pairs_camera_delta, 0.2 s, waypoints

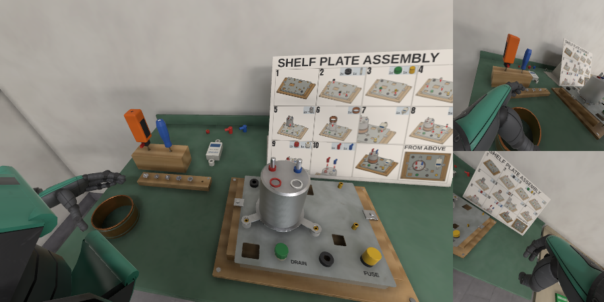R 493 72 98, 8 77 64, 25 -64 73, 31, tips 15 24 124, 24 70 126, 6 70 125, -10 40 66, -22 39 59. L -312 130 498, 87 47 16, -24 69 -69, 96, tips 15 26 115, 21 -119 115, 3 -120 117, -13 -121 113, -28 -114 95. Base. Head 34 33. Camera 489, -8 -76 -64

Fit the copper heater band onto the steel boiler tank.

R: position x=+0 y=+0 z=+0 thumb thumb_x=+0 thumb_y=+0 thumb_z=+0 index index_x=+0 index_y=+1 index_z=+0 middle middle_x=+0 middle_y=+0 middle_z=+0 ring ring_x=+0 ring_y=+0 ring_z=+0 little little_x=+0 little_y=+0 little_z=+0 | L: position x=-7 y=+10 z=+8 rotation rx=-0.3 ry=-2.4 rz=-3.8 thumb thumb_x=+0 thumb_y=-1 thumb_z=+0 index index_x=+0 index_y=+0 index_z=+0 middle middle_x=+0 middle_y=+0 middle_z=+0 ring ring_x=+0 ring_y=+0 ring_z=+0 little little_x=-1 little_y=-4 little_z=-3 | base forward=+0 left=+0 turn_left=+0.0
